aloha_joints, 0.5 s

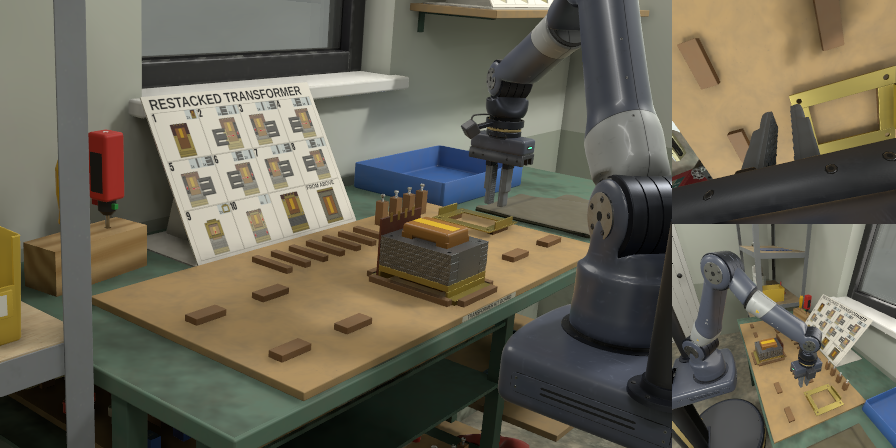R joints 37 35 84 1 61 53, 432 -278 972, 0 1 -100, 100 0 0, 17. Torso joints 517. Base. Camera -356 1169 1375, 60 -75 -28, -77 -64 6
[0.648, 0.619, 1.461, 0.011, 1.069, 0.918, 0.15, 0.517, 0.000, 0.000, 0.000]

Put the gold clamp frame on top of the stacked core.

[0.715, 0.744, 1.312, 0.005, 1.089, 0.852, 0.15, 0.517, 0.000, 0.000, 0.000]
